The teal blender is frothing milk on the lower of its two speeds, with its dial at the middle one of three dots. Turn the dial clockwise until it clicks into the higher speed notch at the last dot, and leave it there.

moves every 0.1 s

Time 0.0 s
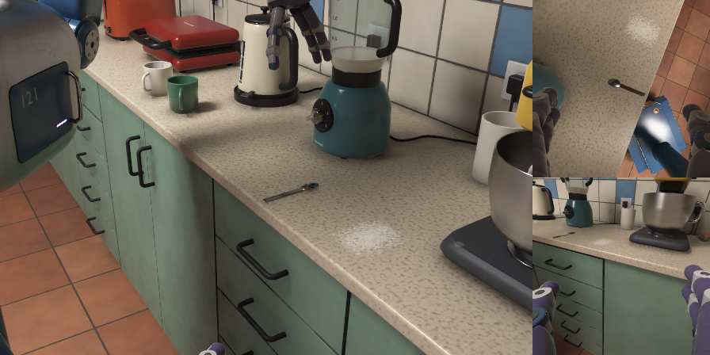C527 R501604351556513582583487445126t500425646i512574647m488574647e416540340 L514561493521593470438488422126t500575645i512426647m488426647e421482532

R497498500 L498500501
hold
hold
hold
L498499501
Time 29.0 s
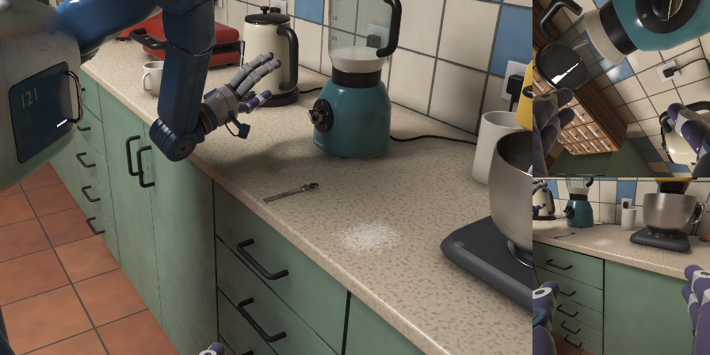C527 R501604350556514581582487445126t500425646i512574647m488574647e416541340 L500582528577466554492579561100t500559646i512442647m488442647e461523479

hold
hold
hold
hold
hold
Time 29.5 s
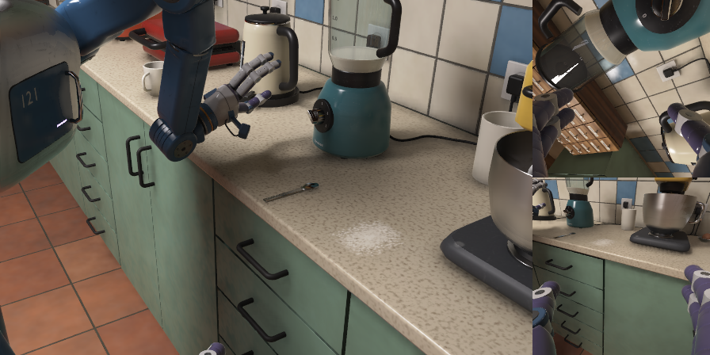C527 R501604350556514581582487445126t500425646i512574647m488574647e416541340 L500582528577466554492579561100t500559646i512442647m488442647e461523479

hold
hold
hold
hold
hold
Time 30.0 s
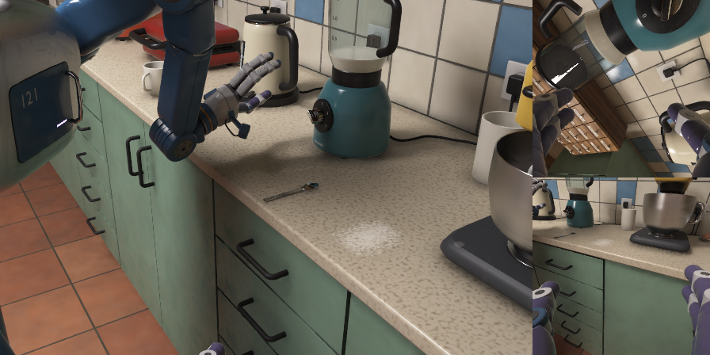C527 R501604350556514581582487445126t500425646i512574647m488574647e416541340 L500582528577466554492579561100t500559646i512442647m488442647e461523479

done
